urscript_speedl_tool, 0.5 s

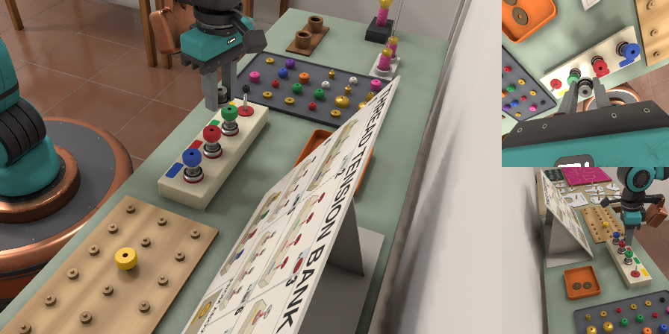R -39 416 612, -1 100 0, -64 -1 -77, 28. Camera 536, 2 68 73, 100 -2 0

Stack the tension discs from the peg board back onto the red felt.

speedl(in_tool([-0.026, -0.133, 0.044, 0.00, 0.00, -0.21]), a=5)
rq_move(208)
